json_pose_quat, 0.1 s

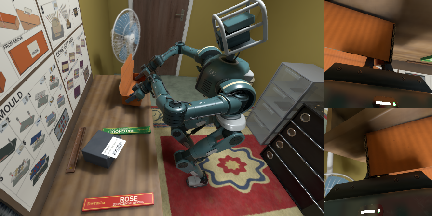R 523 -272 27, 71 -6 -71, 11 99 2, 9. L 556 21 45, 70 -8 -71, 11 99 0, 19. Base. Camera 463 786 634, -11 -76 -64, -99 5 11
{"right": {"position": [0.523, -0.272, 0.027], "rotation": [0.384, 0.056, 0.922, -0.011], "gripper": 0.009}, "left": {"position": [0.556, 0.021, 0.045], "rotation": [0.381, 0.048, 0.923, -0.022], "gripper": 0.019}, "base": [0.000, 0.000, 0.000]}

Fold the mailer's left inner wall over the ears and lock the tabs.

{"right": {"position": [0.522, -0.274, 0.016], "rotation": [0.379, 0.052, 0.924, -0.014], "gripper": 0.000}, "left": {"position": [0.558, 0.026, 0.049], "rotation": [0.379, 0.042, 0.924, -0.016], "gripper": 0.014}}
